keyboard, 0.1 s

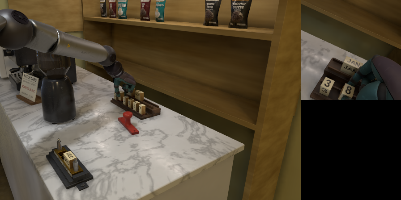R -119 358 1057, -19 95 24, 79 0 61, 8, tips 15 30 124, 15 61 125, 6 44 68, -10 40 61, -21 40 55. Base. Camera 414, 1 34 94, 100 -2 0

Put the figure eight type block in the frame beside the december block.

> a1 r18 s4 x8
